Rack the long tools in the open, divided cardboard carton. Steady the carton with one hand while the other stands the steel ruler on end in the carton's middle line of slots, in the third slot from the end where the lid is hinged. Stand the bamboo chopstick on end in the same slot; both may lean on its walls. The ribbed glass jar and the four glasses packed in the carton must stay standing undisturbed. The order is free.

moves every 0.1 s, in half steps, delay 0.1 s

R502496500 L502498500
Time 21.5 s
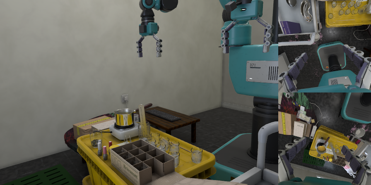C511 R512510528500600500568500427116e587383543 L587507437500600500432500573116e657380470

R502502500 L502502500
R502516500e496520499 L502516500e496520497
R502530500e498536500 L502532500e498536500
R502538500e500546500 L502540500e500546500
R502532498e502540500 L502532500e502540500
hold
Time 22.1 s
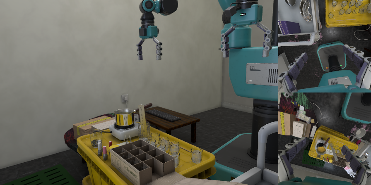C511 R512515528500600500568500427116e587387543 L587512437500600500432500573116e656384470

hold
hold
hold
R503502495500506500500 L491508496499500504500
R505510487500512498490 L476520489497502505491
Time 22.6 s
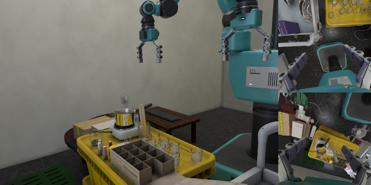C511 R512517527500600500568500426116e587390543 L587514437500600500432500573116e657387470

R509524475501524494500 L449542479494504511500
R510538461500534492482 L424562472491506514484
R511546453500542490500 L405576466490508520500
R515552448498546487483 L395584463489510522493
R515552446500548488500 L393586462487510522500
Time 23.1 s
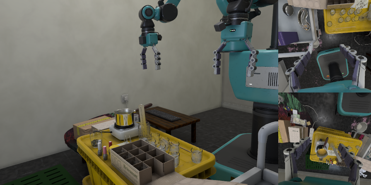C511 R513524521505600500552497414095e582393540 L574525432491600495435498576097e647392466

R515554446500550488491 L392586460487508524493
R515554446500550488500 L391586462487508524500
R515554446498550487492 L392586460487508524493
R515552446498550487500 L391586462487510524500
R515552444498550487492 L391588462487510524493
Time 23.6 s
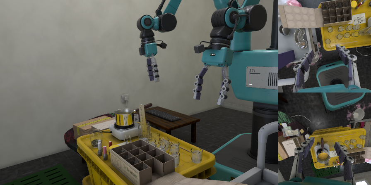C511 R516536510513599497519494402073e573401534 L552543424476596488440495580078e629408459

R513554444498550487500 L391588462487510524500
R515554444498548487492 L391586462489508524493
R513554446500548490500 L393584462489508522500
R515554446500550490492 L399578463489508522500
R513554446500550488500 L418562471490506518500
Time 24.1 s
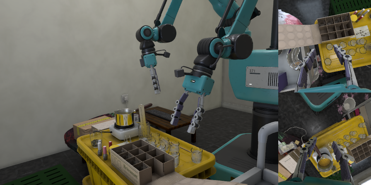C511 R518547499519598491484494401053e565410527 L529562416460590483446493584064e616430454

R513554444498550487492 L441544480493504513500
R513552444498550487500 L467522489
R515552446498550487492 L485508495497502504500
R515552446498550487500
R513554446500550488492
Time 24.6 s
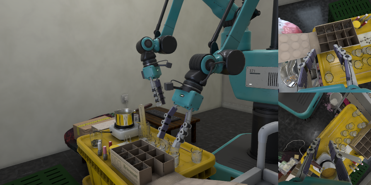C511 R521559488523596483450497413032e560421522 L520569413454587480449492586064e611443452

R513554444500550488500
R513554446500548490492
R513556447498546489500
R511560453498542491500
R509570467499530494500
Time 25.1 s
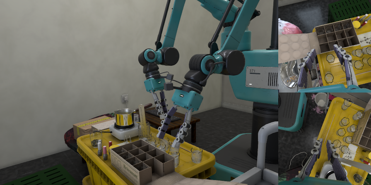C511 R523571477523594475424502435016e556432516 L519569413454586480449493586064e611443452

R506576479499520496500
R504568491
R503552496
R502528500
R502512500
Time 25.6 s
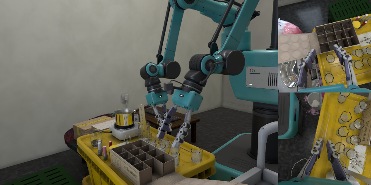C511 R524585473523593472417503444016e552446513 L519569413454586480449493586064e611443452

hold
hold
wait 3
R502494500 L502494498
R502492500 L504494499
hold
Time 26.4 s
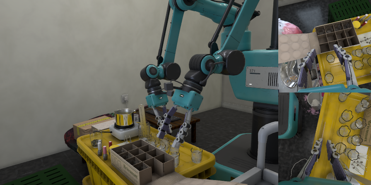C511 R524586473523593472417503444016e552447512 L519569413454586480449493586064e611443452

hold
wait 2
R496498507502500500500
R492498519504498503500
R485500536507498504500
R480500547509498506500
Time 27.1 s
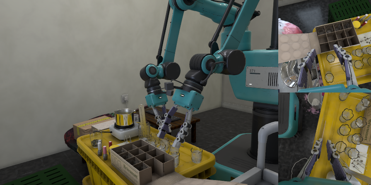C511 R523585475522594473417504444016e552446513 L520569413454586480449493586064e611443452

R480500547509498506500
R484500540
R491498523
R496498511504500503500
R499496504
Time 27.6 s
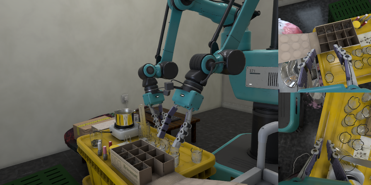C511 R520586483520595478418504443016e551446516 L520569413454586480449493586064e611443452

hold
R502496500500500500500
hold
R502504498 L500500500500500502497
R502514498 L496510497
R502524498 L493526496
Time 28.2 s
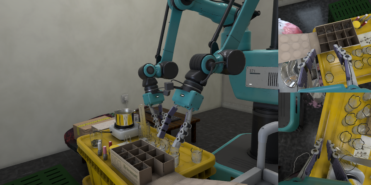C511 R520586483520596478418504443016e551446516 L520569413454586480449493586064e611443452

R502530500 L491540494
R502526500 L489548494
R502520500 L489548494
R502512500 L491540494
L493530496
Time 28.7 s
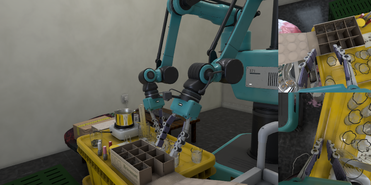C511 R520592483520596478418504443016e550451516 L518577412453586480449492586061e610451451

L496518497
hold
hold
hold
R500498500500500500484 L502496500500500500485
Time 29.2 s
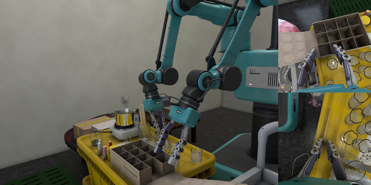C511 R520593483520596478418504443016e549452515 L516582411453586480449492586061e609456451

hold
hold
R502496500
hold
hold
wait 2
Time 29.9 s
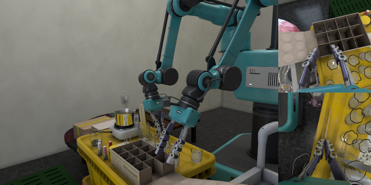C511 R520593483520596478418504443003e549452515 L516582411453586480449493586047e609456451

R500484500
R500470500
R500448500505500505500
R502430500512500511500
R502418500522500515500
R502416502525500517500
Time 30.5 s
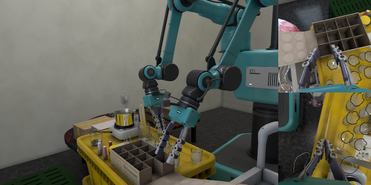C511 R520587483518596480418504443003e551446515 L516582411453586480449493586047e609456451

R500428502523500517500
R502446502516500513500
R500468502511500508500
hold
hold
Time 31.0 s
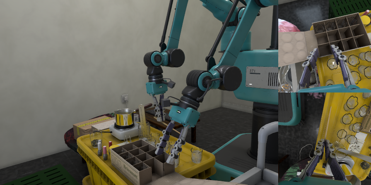C511 R520574483508599494417503444003e558432512 L516582411453586480449493586047e609456451

hold
hold
R502492492500496502500
R501488484499490506500
R498478469500480512500
R497470456500470518500
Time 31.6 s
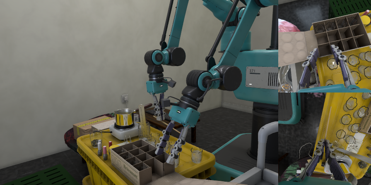C511 R519573482506600495419502441003e559431511 L516582411453586480449493586047e609456451

R495464446502462523500
R493462442501458525500
R492462439501456525500
R490462437499456524500
R486462436499456524500
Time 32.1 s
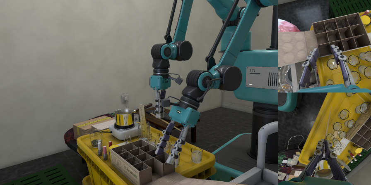C511 R517566470491599495441491420003e567425505 L516582411453586480449493586047e609456451

R481462435499456526500
R476464436499456526500
R470466435501456527500
R464468434501456527500
R459470432501456527500
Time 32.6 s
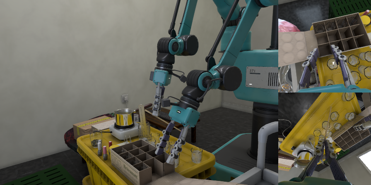C511 R513560458477597491467484407003e571422502 L516582411453586480449493586047e609456451

R452472433499456526500
R446474432499456526500
R441474431499456526500
R439476430501456527500
R437476430501456527500
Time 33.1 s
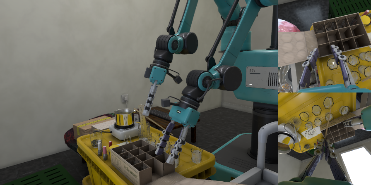C511 R502555444465592482500481402003e572423499 L516582411453586480449493586047e609456451

R437476430501456527500
R437476430499456526500
R437476430499456526500
R436476432499456526500
R438478432499456524500
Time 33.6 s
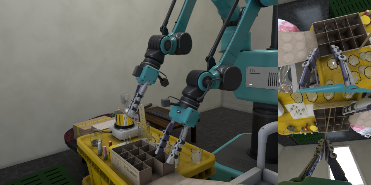C511 R489551430456585471533485407003e571428497 L516582411453586480449493586047e609456451

R445486440500460522500
R455500450500466520500
R472520468499474516500
R489540484500482512500
R504558499
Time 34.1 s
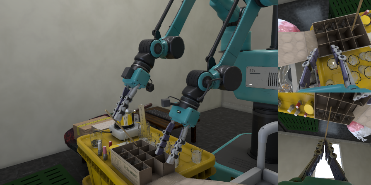C511 R480551419454579460557491418003e567436496 L517582411453586480449493586047e609456451

R515570507
R520570510500498500500
R520562510
R514544509
R511528508
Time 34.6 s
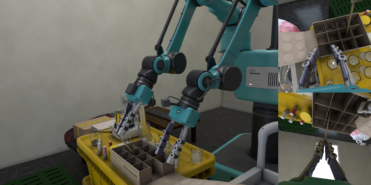C511 R482565420453578458560492420003e565445494 L517582411453586480449493586047e609456451

hold
hold
R502498500
hold
hold
R502496500500500500518
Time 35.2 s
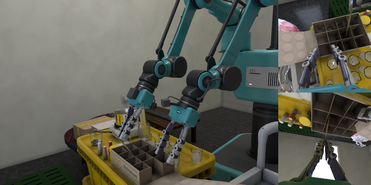C511 R483568421454578458560492420003e564448494 L516582411453586480449493586047e609456451

hold
hold
hold
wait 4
R514474513500502500500
R527454528502504498500
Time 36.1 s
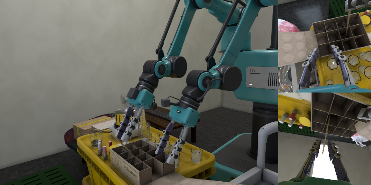C511 R483568421454578458560492420024e564448494 L516582411453586480449493586047e609456451

R534446544511514496500
R530452553518526491503
R525460558525534489500
R522464562527540487504
R522464562529540488500
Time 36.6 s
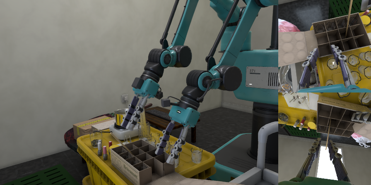C511 R488560429453583469550496414027e568437495 L516582411453586480449493586047e609456451

R522464564529542488500
R522464564529542488500
R522464564529542488503
R522464562529540488500
R522464562529540488500
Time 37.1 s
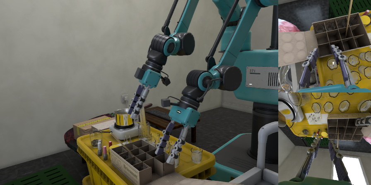C511 R492554442456590499525511404031e572429495 L516582411453586480449493586047e609456451

R524464562529540488500
R524464562529542486503
R523466560529540488500
R521468555527538487500
R517472546522530490500
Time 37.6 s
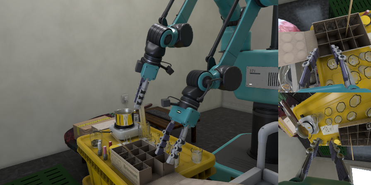C511 R496547454469591527499529404034e573428494 L516582411453586480449493586047e609456451

R514478533516522493500
R508486520509514496500
hold
hold
hold
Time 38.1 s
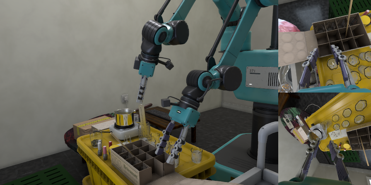C511 R499544461479589541487539409034e572430494 L516582411453586480449493586047e609456451

R502496500
hold
R502500502
R503506505
R504520511502500500494
R505534515
R504546521502500500489
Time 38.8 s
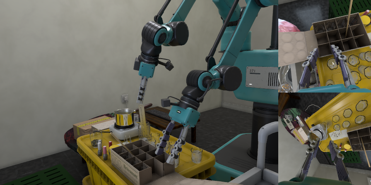C511 R499545461479588541486539409034e572430494 L516582411453586480449493586047e609456451

R505552524
R506546522500502500500
R505536517
R504522511
R503510507
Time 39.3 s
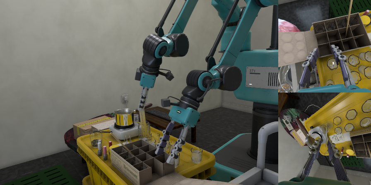C511 R500555466479588542486540409023e570436493 L516582411453586480449493586047e609456451

hold
hold
R502496500500500500477
hold
hold
hold
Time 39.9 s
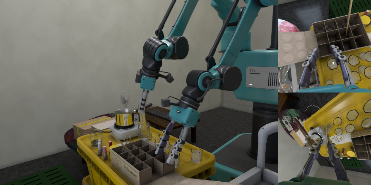C511 R500557466479588542486540410013e569437493 L516582411453586480449493586047e609456451

hold
hold
hold
hold
R500480498
R503460495500498502500
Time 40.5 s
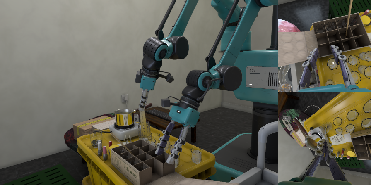C511 R500557466479588542486540410000e569437493 L516582411453586480449493586047e609456451

R511432488502488502500
R518412481501474504500
R527398479503464505500
R530398482503458505500
R527414487504464503500
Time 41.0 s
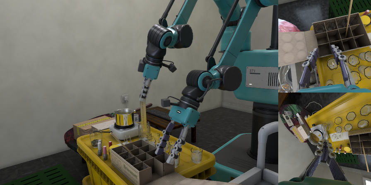C511 R502544464473588540495540409000e574426495 L516582411453586480449493586047e609456451

R522438490502472502500
R513462495502484502500
hold
hold
hold
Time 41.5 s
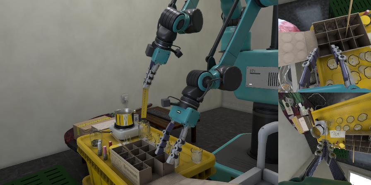C511 R505533462465587536511542410000e581415498 L516582411453586480449493586047e609456451

hold
R503498496500494500500
R506498491502488500500
R510500482502476502500
R514500472503466505500
R515500468503458505500
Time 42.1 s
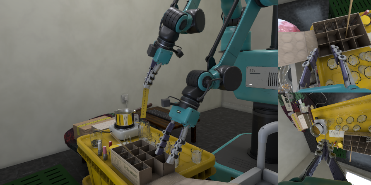C511 R506533459460586532520543412000e583414497 L516582411453586480449493586047e609456451

R517502467503452505500
R517502469503450505500
R514502470503450505500
R514502472503450505500
R513502474503450505500
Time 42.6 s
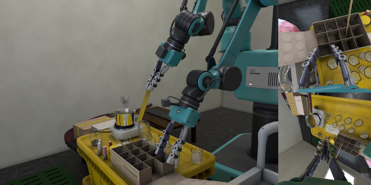C511 R509534453450584520544545423000e586412497 L516582411453586480449493586047e609456451

R511504476503450505500
R509504477503450505500
R506504481503450505500
R506502483503450505500
R507502485503450505500
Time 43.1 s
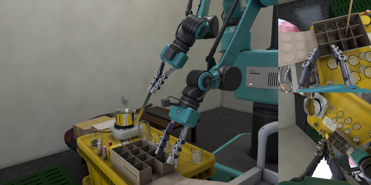C511 R511535449443582503567549444000e587411497 L517582411453586480449493586047e609456451

R507502485503450505500
R509504486503450505500
R509504486503452505500
R509504487503452505500
R511504486503450505500
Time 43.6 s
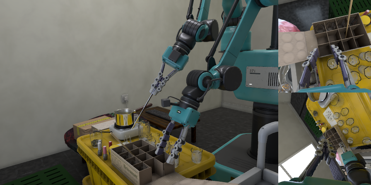C511 R512537445442580485580552471000e586410499 L517582411453586480449493586047e609456451

R513506486503450507500
R515506487503450507500
R515506487503450505500
R517506485503450505500
R517506485503450505500
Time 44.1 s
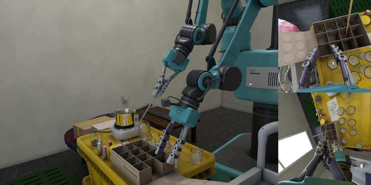C511 R514539443448579467583556501000e583410501 L517582411453586480449493586047e609456451

R515506485503450505500
R513506484503450505500
R509506484503450505500
R506512483503454505500
R502522482503460505500
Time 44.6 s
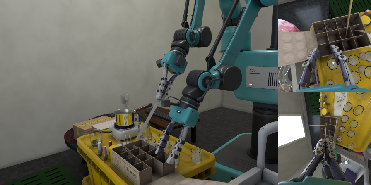C511 R517541439459578453576558530000e579412503 L517582411453586480449493586047e609456451

R495536483501470504500
R491550484502478502500
R485564485
R482572486
R482572486
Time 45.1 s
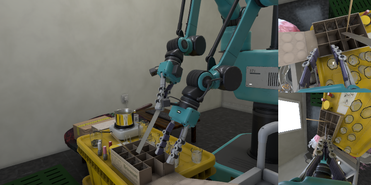C511 R515550436467578447568559544000e573420502 L517582411453586480449493586047e609456451

R486562489
R489544492
R495528497
hold
R500504500
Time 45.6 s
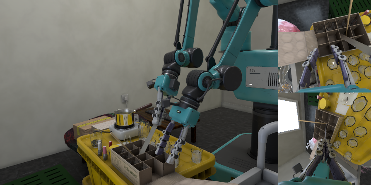C511 R512562434467578447568559544000e568432498 L516582411453586480449493586047e609456451

hold
hold
R500496498500500500530
hold
hold
R502496500
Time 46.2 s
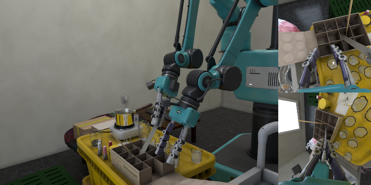C511 R512562434467578447568559544017e568432498 L516582411453586480449493586047e609456451

L500496500500500500514
hold
hold
hold
L502498500
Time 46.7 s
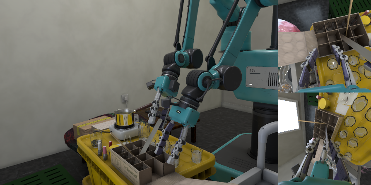C511 R512562434467578447568559544036e568432498 L516582411453586480449493586060e609456451

hold
R502494502 L502496500
R507480514 L506484501
R513462527500500500521 L510468502500500500513
R510436543 L522448492
R499416555500500500540 L535432480500500500540
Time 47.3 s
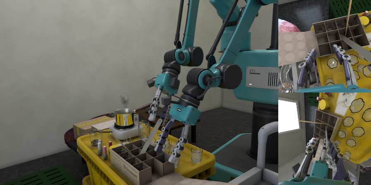C511 R513559436467578447568559544037e568430499 L517579411453586480449493586061e609454451

R478406557500500500540 L552426455500500500540
R463406554500500500540 L563430439500500500536
R461424543500500500532 L560444437
R467444530 L547460450
R480466516500500502500 L526476471
